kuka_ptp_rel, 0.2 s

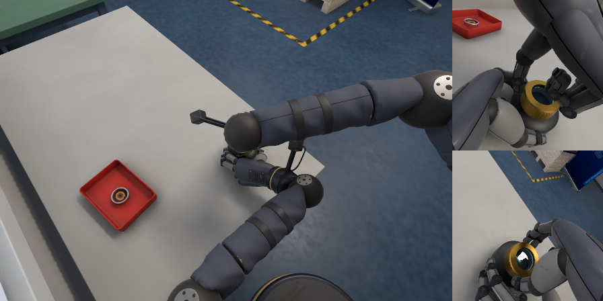R joints 101 8 -108 74 73 -96 122, 624 -69 911, 1 0 -100, 55 -84 0, 57, tips 15 11 124, 23 83 125, 6 83 125, -10 41 59, -21 40 53. L joints 68 5 -90 91 7 -97 162, 615 -64 872, 70 -41 -59, -50 -86 0, 78, tips 15 -1 124, 24 -94 125, 6 -94 125, -10 -43 56, -22 -42 51. Torso joints 613. Camera 376 189 1458, 40 -32 -86, -59 -81 3

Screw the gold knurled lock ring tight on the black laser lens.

R: PTP_REL {A1 1.17, A2 3.80, A3 -0.52, A4 6.32, A5 -3.19, A6 6.21, A7 -7.86}
R: GRIP(58.5)
R: SET_thumb({thumb_x -0.6, thumb_y -3.7, thumb_z 0.0})
R: SET_index({index_x -0.5, index_y 1.9, index_z 0.0})
R: SET_middle({middle_x 0.0, middle_y 1.8, middle_z 0.0})
R: SET_little({little_x -0.4, little_y 0.1, little_z 1.0})
L: PTP_REL {A1 0.07, A2 0.06, A3 0.07, A4 0.12, A5 0.07, A6 -0.06, A7 -0.05}
L: GRIP(63.1)
SET_torso({t1 -0.9})
